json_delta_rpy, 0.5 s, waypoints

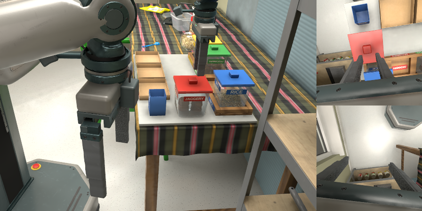R 547 -442 245, 0 0 -100, 0 100 0, 128. L 676 129 179, 1 1 -100, -27 96 0, 40. Base. Camera 682 -825 607, -12 84 -52, 98 17 4

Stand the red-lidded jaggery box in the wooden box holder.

{"right": {"position": {"x": 0.2, "y": 0.0, "z": -0.1}, "rotation": {"roll": -0.1, "pitch": 0.0, "yaw": 0.0}}, "left": {"position": {"x": -18.1, "y": -8.3, "z": -6.6}, "rotation": {"roll": -0.3, "pitch": 0.6, "yaw": -0.4}}}
